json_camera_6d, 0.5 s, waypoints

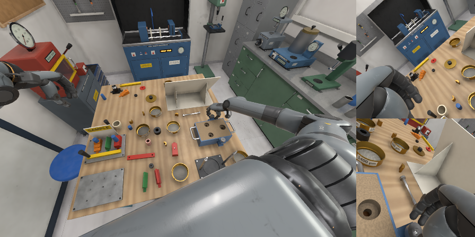R 248 -19 863, 0 59 81, -76 -53 38, 35, tips 17 21 123, 26 72 125, 6 73 124, -13 40 67. L -388 -69 422, 0 58 81, 13 81 -57, 26, tips 16 -25 124, 25 -68 124, 6 -68 125, -13 -40 67. Base. Head -22 54. Camera 1647, 0 -59 -81
{"right": {"position": [0.248, -0.019, 0.863], "rotation": [-0.648, 0.616, -0.448, -0.762, -0.527, 0.377], "gripper": 0.035, "thumb": [0.017, 0.021, 0.123], "index": [0.026, 0.072, 0.125], "middle": [0.006, 0.073, 0.124], "ring": [-0.013, 0.040, 0.067]}, "left": {"position": [-0.388, -0.069, 0.422], "rotation": [0.991, -0.106, 0.078, 0.132, 0.808, -0.574], "gripper": 0.026, "thumb": [0.016, -0.025, 0.124], "index": [0.025, -0.068, 0.124], "middle": [0.006, -0.068, 0.125], "ring": [-0.013, -0.040, 0.067]}, "base": [0.000, 0.000, 0.000], "head": [-0.390, 0.944]}

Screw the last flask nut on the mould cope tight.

{"right": {"position": [0.248, -0.021, 0.862], "rotation": [0.127, 0.808, -0.575, -0.992, 0.094, -0.087], "gripper": 0.024, "thumb": [0.017, 0.024, 0.124], "index": [0.026, 0.064, 0.125], "middle": [0.006, 0.065, 0.124], "ring": [-0.013, 0.040, 0.066]}, "left": {"position": [-0.388, -0.069, 0.422], "rotation": [0.991, -0.105, 0.082, 0.133, 0.806, -0.578], "gripper": 0.025, "thumb": [0.017, -0.025, 0.124], "index": [0.026, -0.068, 0.124], "middle": [0.006, -0.067, 0.124], "ring": [-0.013, -0.040, 0.067]}, "base": [0.000, 0.000, 0.000], "head": [-0.390, 0.944]}
